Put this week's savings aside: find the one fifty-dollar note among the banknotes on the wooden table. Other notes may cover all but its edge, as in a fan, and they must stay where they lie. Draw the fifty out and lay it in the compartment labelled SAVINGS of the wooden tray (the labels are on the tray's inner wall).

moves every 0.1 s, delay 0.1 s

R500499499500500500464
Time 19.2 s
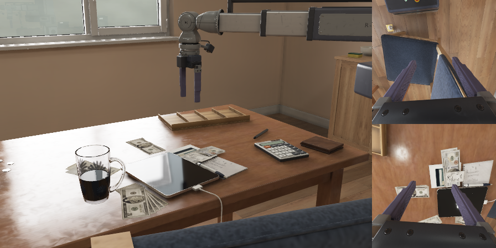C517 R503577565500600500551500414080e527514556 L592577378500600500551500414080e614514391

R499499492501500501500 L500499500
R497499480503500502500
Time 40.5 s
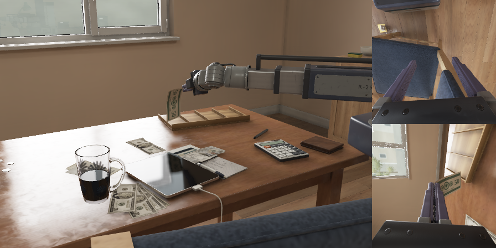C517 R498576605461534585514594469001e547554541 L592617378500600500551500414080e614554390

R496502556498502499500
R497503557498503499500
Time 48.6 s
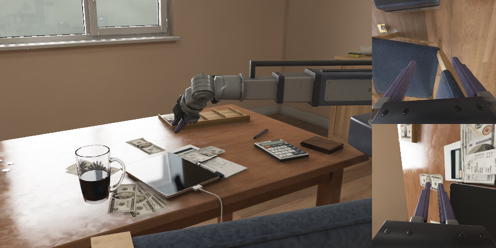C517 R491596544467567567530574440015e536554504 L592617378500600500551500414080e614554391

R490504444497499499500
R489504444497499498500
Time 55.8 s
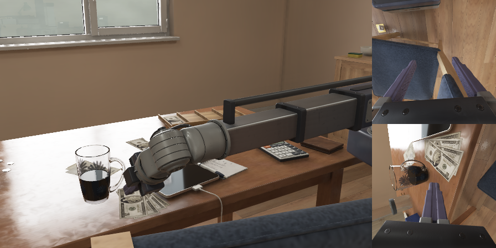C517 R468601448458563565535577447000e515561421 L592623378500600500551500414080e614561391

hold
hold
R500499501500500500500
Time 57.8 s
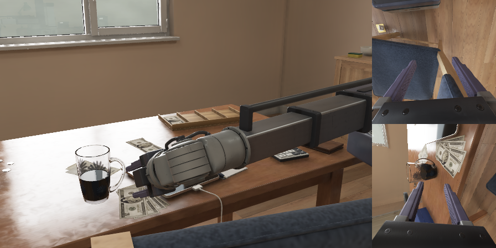C517 R472592440452549573527587459045e522561410 L592623378500600500551500414080e614561391

done
